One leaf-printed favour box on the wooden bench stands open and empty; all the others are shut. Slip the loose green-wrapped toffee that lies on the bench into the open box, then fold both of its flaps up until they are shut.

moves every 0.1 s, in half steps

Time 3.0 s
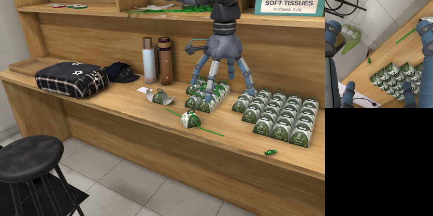C528 R539576421500600500555500584150t500414647i586500647m500586647r414500647e505512480

hold
Ri503500499r497500499
Ri511500495r489500495
Ri520500489r480500489
Ri519500489r481500489
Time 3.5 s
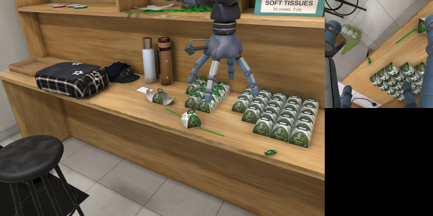C528 R539576421500600500555500584150t500414647i600500640m500586647r400500640e505512480

Ri516500489r484500489
Ri511500491r489500491
Ri507500494r493500494
hold
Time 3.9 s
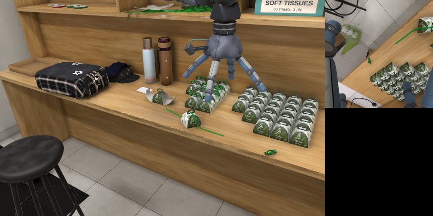C528 R539576421500600500555500584150t500414647i613500630m500586647r387500630e505512480

hold
R506504508500496500500t500504500m500496500
R513510524500490500500t500507500m500493500
R525520546500482500500t500510500m500491500
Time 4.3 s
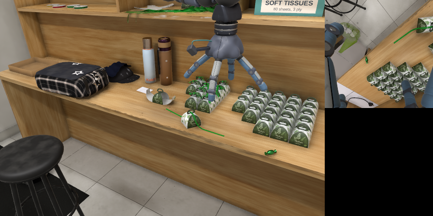C528 R540577424500600500552500585147t500418647i614500629m500581647r386500629e505512481

R538530567500474500500t500510500m500490500
R551536582500468500500t500509500m500490500
R554540591500464500500t500507500m500490500
R556542595500462500500t500505500m500489500
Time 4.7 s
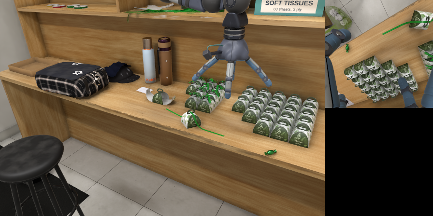C528 R552585443500600500527500596120t500431647i614500629m500567647r386500629e505514489

R556544595500460500500t500505500m500489500
R556544592500462500500t500506500m500489500
R551538585500466500500t500507500m500489500
R541530567500472497500t500508500m500489500
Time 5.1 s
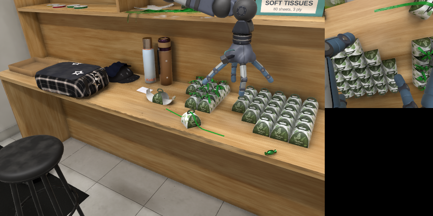C528 R563594463499600500500500600099t500439647i614500629m500554647r386500629e507515495

R529520547500480497500t500508500m500489500
R516512527501488499500t500508500m500489496
Rt500507500m500488492
R500500500t500508500m500489489
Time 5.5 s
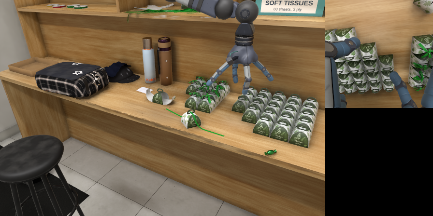C528 R566597468500600500493500600074t500449647i614500629m500539641r386500629e508515496

Rt500509499m500490490
Rt500510494m500490493
Rt500510491m500490497
Rt500510489m500492499
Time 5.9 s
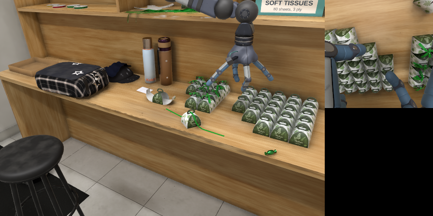C528 R566596468500600500493500600048t500462640i614500629m500526633r386500629e508515496

Rt500510491
Rt500510495
Rt500508498
Rt500506500 B505496500
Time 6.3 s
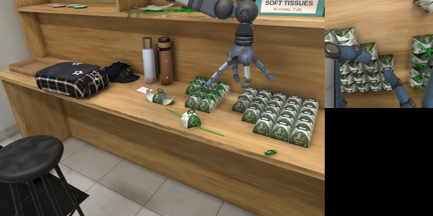C528 R566596468500600500493500600033t500474633i614500629m500523633r386500629e508515496

Rt500494502m500498499 B515488500
Rt500499501m500500499 B526480500
Rt500503499m500501500 B535473500
Rm500501500 B541467500
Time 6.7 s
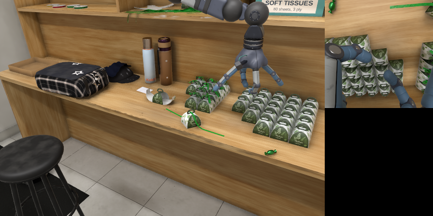C528 R571596453500600500493500600032t500475633i614500629m500523632r386500629e512515484

B546463500
B547462500
R501500499 B546464500
B541468500
